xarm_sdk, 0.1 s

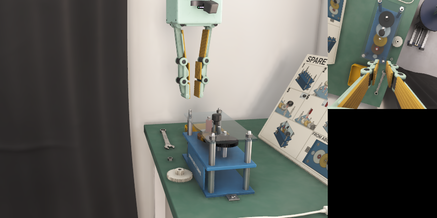R 708 -575 197, 0 0 -100, -17 99 0, 24. Base. Camera -143 -348 370, 95 -17 -25, -18 -98 0
arm.set_servo_cartesian([708.0, -575.5, 197.0, 179.8, -0.2, -170.4])
arm.set_gripper_position(117)
base.move(0.0, 0.0, 0.0)

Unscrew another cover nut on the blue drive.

arm.set_servo_cartesian([706.9, -621.0, 195.1, 179.8, -0.2, -189.9])
